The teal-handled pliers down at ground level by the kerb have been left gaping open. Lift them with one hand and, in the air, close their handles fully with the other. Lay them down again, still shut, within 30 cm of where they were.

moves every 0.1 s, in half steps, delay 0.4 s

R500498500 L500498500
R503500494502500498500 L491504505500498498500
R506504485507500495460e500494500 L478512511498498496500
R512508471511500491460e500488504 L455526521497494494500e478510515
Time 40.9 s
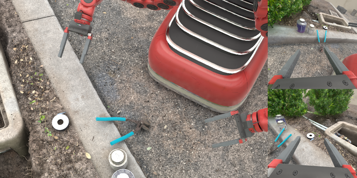C564 R434867461470537412406504534080e504845522 L562864383415552496473463589080e643826430

R515512460516500488460e497482508 L434538526495490489500e463522522
R520516450520500484460e492480501 L419548534496488485500e458518517
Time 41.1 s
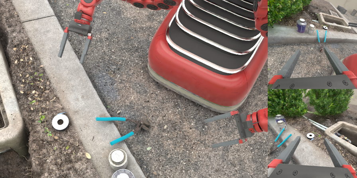C564 R434867461470537412406504534080e504845522 L561864383415552496473463589080e643826430

R523518442522500483463 L411552538494486483462e452516510
R526520439524500481500 L406554541494486483500e447516504
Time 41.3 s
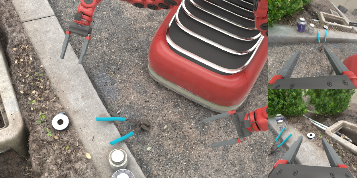C564 R434868460471539413406505534059e504845521 L559866384416554496472463589080e643826430

R528522437525500479500 L404554541492486485500e439526501
R528520437527500479500 L404554543492486485500e424544509
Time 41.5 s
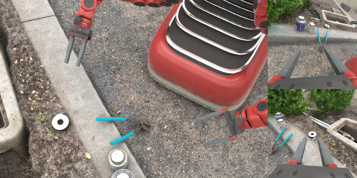C564 R436869456472545415406507534030e504844522 L553870387418556492468465588080e640828431

R526520437527500479500 L402552541492486485500e406562527
R526520437527500479500 L403552539492484485500
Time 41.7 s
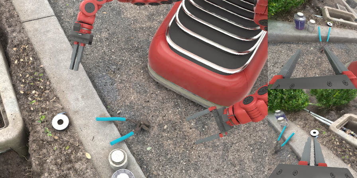C564 R438871451475552418407510535001e502842521 L545875390421561489463468587072e636829432

R526520437527500479500 L407554539494484483500
R523516446523500481500 L419548536496486485500
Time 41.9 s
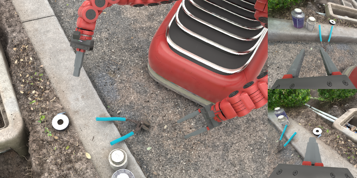C564 R440873445479560423407513536000e500840519 L537880394425564484458472586043e631831432

R519512458518500486500 L440542533497490488500e423526523
R512506469513500490500 L456532527497492490500e462494461
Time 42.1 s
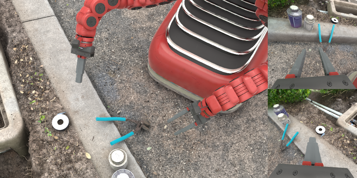C564 R442875440483567428408516537000e497839514 L528885397429567480454476585042e623836433

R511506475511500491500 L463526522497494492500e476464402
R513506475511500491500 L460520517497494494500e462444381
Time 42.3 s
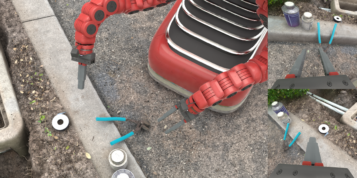C564 R445877434487574434410519538000e494838509 L520890400433570475448480583042e613843438

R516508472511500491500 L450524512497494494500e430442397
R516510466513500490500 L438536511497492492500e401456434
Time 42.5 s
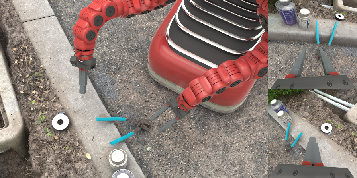C564 R446878430490577437410521539000e491837504 L515893403436572473445482582042e605846442

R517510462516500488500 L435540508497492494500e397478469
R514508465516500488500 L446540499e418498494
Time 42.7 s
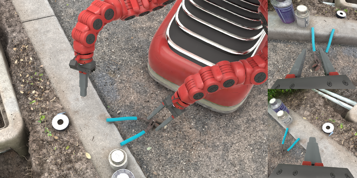C564 R447879428492580440411522540000e489836501 L512896405439573471444485581042e603844435

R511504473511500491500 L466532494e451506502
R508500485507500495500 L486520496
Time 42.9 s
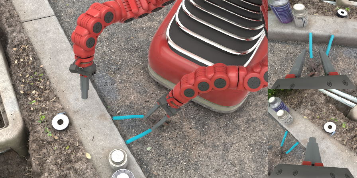C564 R448880426495582443412523541000e488836498 L507899406441574469442487580042e599839425

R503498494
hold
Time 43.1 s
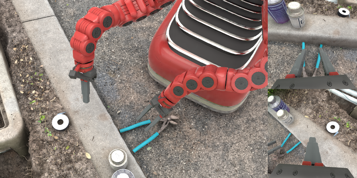C564 R450881422498585447413524542000e486835493 L501903407442575467440489579042e589836421

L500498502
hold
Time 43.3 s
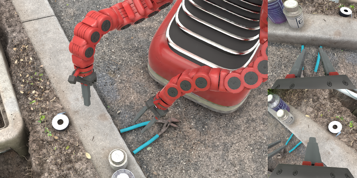C564 R451882420500587450413525543000e484834489 L498905406443575467439489579042e584836421

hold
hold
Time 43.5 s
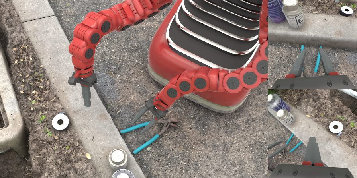C564 R451882420501587451413525543000e484834488 L498906406443575467439489579042e583837421

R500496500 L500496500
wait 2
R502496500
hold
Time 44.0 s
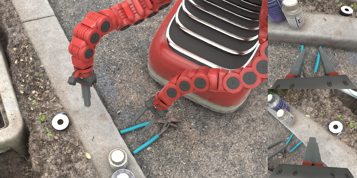C564 R451882420501587451413525543000e484834488 L498906406443575467439489579042e583837421

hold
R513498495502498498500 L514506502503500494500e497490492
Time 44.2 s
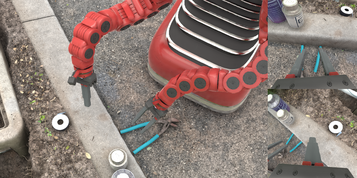C564 R451882420501587451413525543000e483834488 L498906406443575467439489579042e583837421

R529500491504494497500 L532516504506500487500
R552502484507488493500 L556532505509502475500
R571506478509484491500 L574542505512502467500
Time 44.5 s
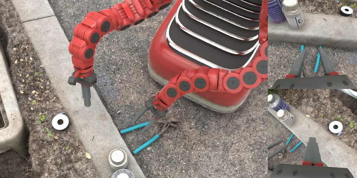C564 R451882420501587451413525543000e484834488 L498906406443575467439489579042e583837421

R582506474509480489500 L584548504515502463500
R582506474509482489500 L586548504517502464500
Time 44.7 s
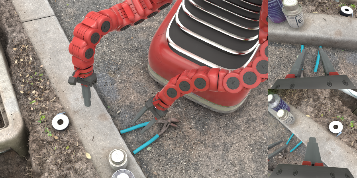C564 R451882419501587451413525543000e484834487 L498906406444576467439489579042e583836421

R569504478509484489500e508498471 L574540503514502467500
R554502484507488491500 L556530503509502475500
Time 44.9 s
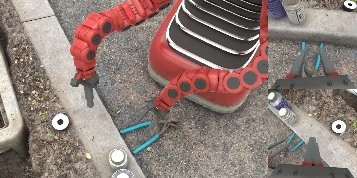C564 R455882418504588453413526541000e485834486 L502909406449580469439491579042e583835420

R531500490505492495500 L534516502506500485500
hold
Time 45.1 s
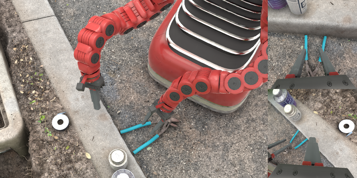C564 R462883416509589455411528537000e486834483 L510913407457586473439494579042e584833418

hold
hold
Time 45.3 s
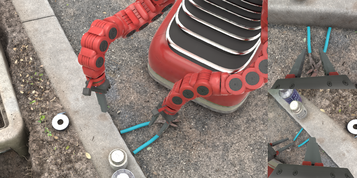C564 R469884414514590459410529533000e488834480 L517917407466591477439497579042e584832416

hold
hold
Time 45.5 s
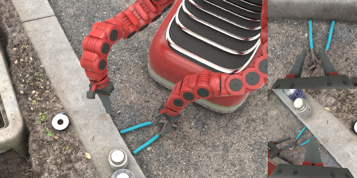C564 R472884413517590461410531531000e488834478 L520919407471593479439499579042e584832416

hold
L502500498
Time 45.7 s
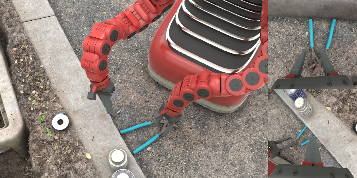C564 R473884413518590461410531531000e488834478 L521919407472594480439499579042e584832416

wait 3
L495514495
L489532493
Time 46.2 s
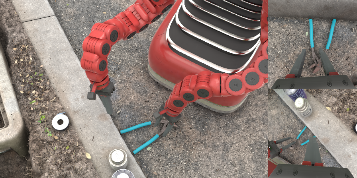C564 R473884413518590461410531531000e488834478 L521919407472594480439499579042e584832416

L483550488498502500500
L479554489498502502500
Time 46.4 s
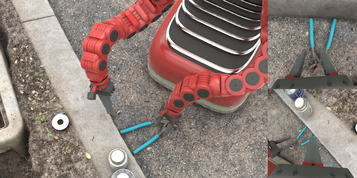C564 R473884413518590461410531531000e488834478 L521920407472594480439499579042e584832416

L483550490
L487538492
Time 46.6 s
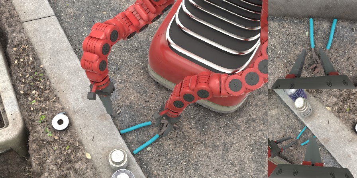C564 R473884413518590461410531531000e488834478 L521921407473594480438499579042e584833416

L490520497
L498508498
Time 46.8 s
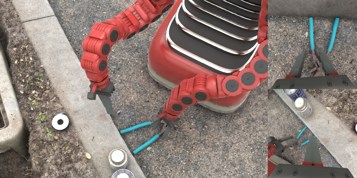C564 R473884413518590461410531531000e488834478 L519926405473594480439500579042e582835417

L500498500500500500500
hold
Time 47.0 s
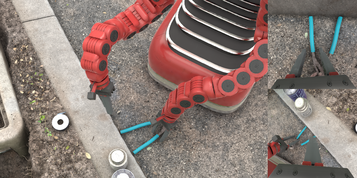C564 R473884413518590461410531531000e488834478 L518931405472594480439499579042e579839419

hold
hold
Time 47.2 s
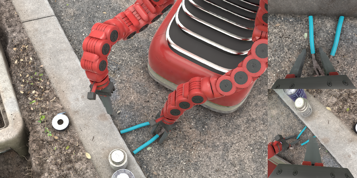C564 R473884413518590461410531531000e488834478 L517932404472594479439500579042e578840421

hold
L500500500
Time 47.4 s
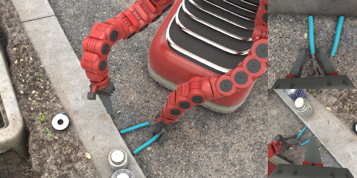C564 R473884413518590461410531531000e488834478 L517932404472594479439500579042e578840421

L500502502500500500460
L498502502500498500460
L498502502500498502460
L498502502500500502471
hold
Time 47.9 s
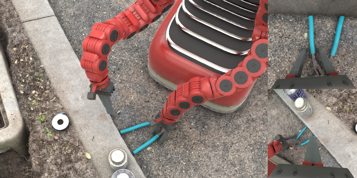C564 R473884413518590461410531531000e488834478 L517932404473594479439500579042e578840421

L500502500
hold
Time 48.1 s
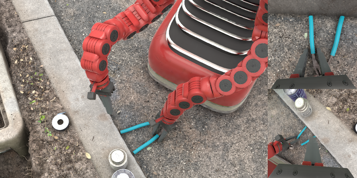C564 R473884413518590461410531531000e488834478 L517932404473594479439500579023e578840421

hold
L502482502
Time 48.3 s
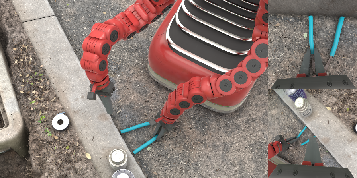C564 R473884413518590461410531531000e488834478 L517932404472594479439500579010e578840421

L504458502
L504422498498496504500
L505396493495492509500
L497382488490488517500e541450477
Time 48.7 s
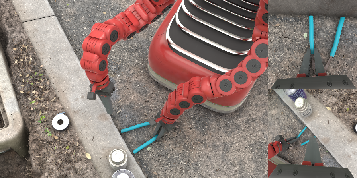C564 R473884413518590461410531531000e488834478 L517932404472594479439500579010e578840421

L487378478483482522500e541460493
L478388467479478528500
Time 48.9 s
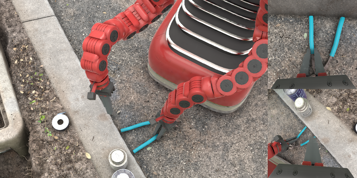C564 R473884413518590461410531531000e488834478 L517930405472594479439500579010e579839420

L473398460476476529500
L473410458476476529500
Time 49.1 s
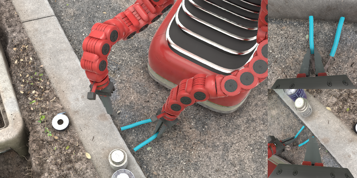C564 R473884413518590461410531531000e488834478 L518922404471593477437500578010e582834417

L472418462478478530500
L478432469483480526500
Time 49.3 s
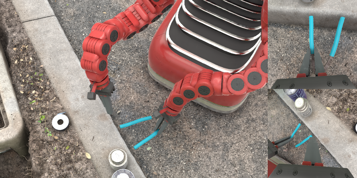C564 R473884413518590461410531531000e488834478 L517911403467590472434499575010e586830416

L483448478486486518500
L489468489491492511500
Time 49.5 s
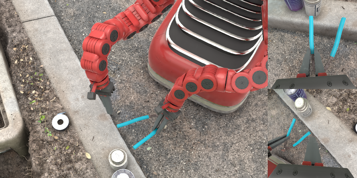C564 R473884413518590461410531531000e488834478 L515902400462584463429498570010e588828416

L495484493
hold
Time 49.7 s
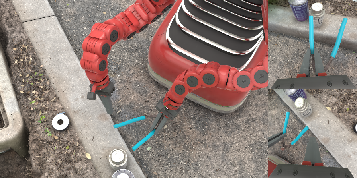C564 R473884413518590461410531531000e488834478 L513895396457578454424497565010e589828417

hold
hold
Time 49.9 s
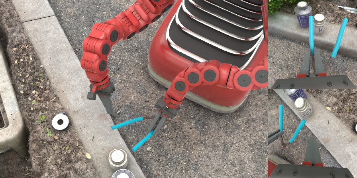C564 R473884413518590461410531531000e488834478 L511890394455573449421494561010e589828418

R512502485
R526508469
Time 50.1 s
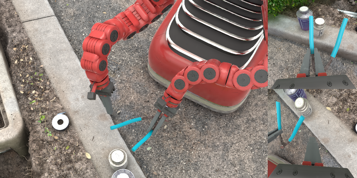C564 R473884413518590461410531531000e488834478 L510889393454571447420494560010e589828419

R543514443502500498500
R553516428
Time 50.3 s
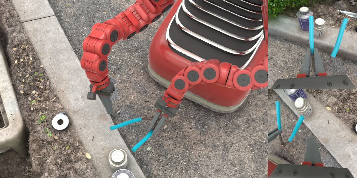C564 R473884413518590461410531531000e488834478 L510888393454571447420494560010e589828418

R554508420e541502424
R549498425e545500425
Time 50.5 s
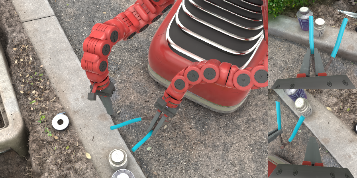C564 R473884411518590461410531531000e488834478 L510888393454571447421494560010e589828418

R547492431e549496429 Le498494496
R546492437e546494437
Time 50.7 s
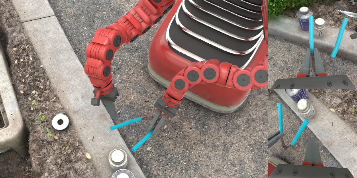C564 R477886406519591462410531531000e490834474 L510888393454571447421494560010e589828418

R545494445e545492447
R542494455e542494457
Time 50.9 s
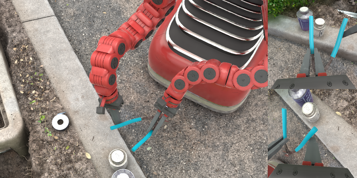C564 R482887399519591462410531531000e493834468 L510889393454571447421494560010e589828418

R534496466e534496468
R527496475e527496475
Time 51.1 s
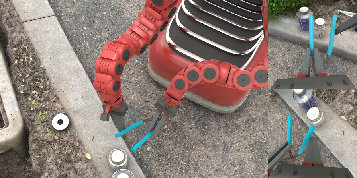C564 R486886393519591462410531531000e497834461 L510888393454571447421494560010e589828418

R516498486
hold
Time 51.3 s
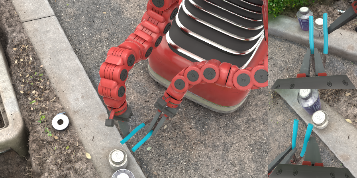C564 R490886388519591462410531531000e501834456 L510888393454571447421494560010e589827418

hold
hold
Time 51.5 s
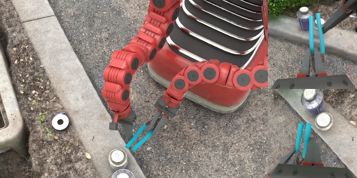C564 R493886385519591462410531531000e504833453 L510888393454571447421494560010e589827418

L496498503505506505500
R500496502 L496500503509508511500e531502494
